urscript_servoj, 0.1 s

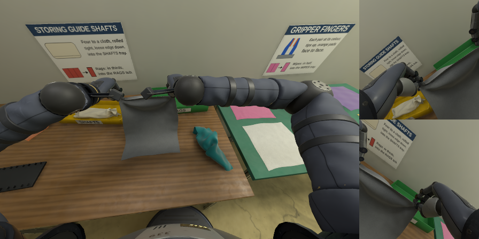R joints 91 22 -84 117 34 -86 84, 543 30 1061, 39 11 -91, 90 16 40, 0, tips 18 47 122, 26 56 126, 5 53 125, -13 49 122, -28 51 109. L joints 66 67 -53 136 39 -79 67, 521 242 1061, 40 -3 -91, -91 -4 -40, 0, tips 15 -57 118, 23 -49 124, 3 -51 125, -12 -47 122, -27 -49 110. Torso joints 656. Base. Head 0 48. Camera 131 0 1365, 67 0 -74, 0 -100 0
servoj([1.5940, 0.3918, -1.4590, 2.0493, 0.5933, -1.5086, 1.4660]) # right
rq_move(255) # right
set_thumb([0.018, 0.047, 0.122]) # right
set_index([0.026, 0.056, 0.126]) # right
set_middle([0.005, 0.053, 0.125]) # right
set_ring([-0.013, 0.049, 0.122]) # right
set_little([-0.028, 0.051, 0.109]) # right
servoj([1.1508, 1.1655, -0.9336, 2.3692, 0.6768, -1.3752, 1.1609]) # left
rq_move(255) # left
set_thumb([0.015, -0.057, 0.118]) # left
set_index([0.023, -0.049, 0.124]) # left
set_middle([0.003, -0.051, 0.125]) # left
set_ring([-0.012, -0.047, 0.122]) # left
set_little([-0.027, -0.049, 0.110]) # left
set_torso([0.656])
set_base([0.000, 0.000, 0.0000])
set_head([-0.0010, 0.8377])

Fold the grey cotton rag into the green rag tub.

set_thumb([0.019, 0.069, 0.109]) # right
set_index([0.020, 0.038, 0.117]) # right
set_middle([0.004, 0.047, 0.121]) # right
servoj([1.1509, 1.1656, -0.9335, 2.3688, 0.6773, -1.3755, 1.1601]) # left
set_thumb([0.019, -0.069, 0.110]) # left
set_index([0.019, -0.036, 0.118]) # left
set_middle([0.004, -0.044, 0.121]) # left
set_base([0.000, 0.000, -0.0001])
